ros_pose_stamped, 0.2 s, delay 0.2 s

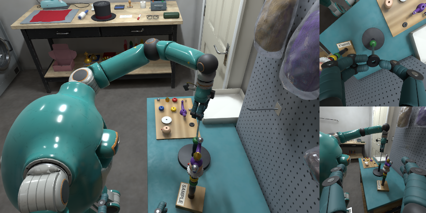R 266 -306 410, 32 95 -7, 94 -31 13, 126, tips 0 -75 146, 12 74 147, -12 74 147. L 523 112 297, 0 -1 -100, 57 82 -1, 21, tips 0 22 130, 12 -17 130, -12 -16 130. Base. Camera 323 -564 934, 4 76 -65, 100 -6 -1
right_pose: {position: {x: 0.2662, y: -0.3062, z: 0.4105}, orientation: {x: -0.566, y: -0.465, z: -0.577, w: 0.361}}
right_gripper: {position: 0.1261}
right_thumb: {thumb_x: 0.0000, thumb_y: -0.0749, thumb_z: 0.1456}
right_index: {index_x: 0.0115, index_y: 0.0736, index_z: 0.1467}
right_middle: {middle_x: -0.0115, middle_y: 0.0736, middle_z: 0.1467}
left_pose: {position: {x: 0.5230, y: 0.1116, z: 0.2972}, orientation: {x: 0.301, y: 0.953, z: -0.006, w: 0.002}}
left_gripper: {position: 0.0211}
left_thumb: {thumb_x: 0.0000, thumb_y: 0.0216, thumb_z: 0.1299}
left_index: {index_x: 0.0115, index_y: -0.0175, index_z: 0.1296}
left_middle: {middle_x: -0.0115, middle_y: -0.0157, middle_z: 0.1304}
base: {forward: 0.0000, left: 0.0000, turn_left: 0.000}

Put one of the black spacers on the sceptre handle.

left_pose: {position: {x: 0.5230, y: 0.1121, z: 0.2886}, orientation: {x: 0.301, y: 0.954, z: -0.006, w: 0.002}}
left_gripper: {position: 0.0059}
left_thumb: {thumb_x: 0.0000, thumb_y: 0.0193, thumb_z: 0.1282}
left_index: {index_x: 0.0115, index_y: -0.0145, index_z: 0.1297}
left_middle: {middle_x: -0.0115, middle_y: -0.0137, middle_z: 0.1294}
base: {forward: 0.0002, left: -0.0001, turn_left: 0.000}
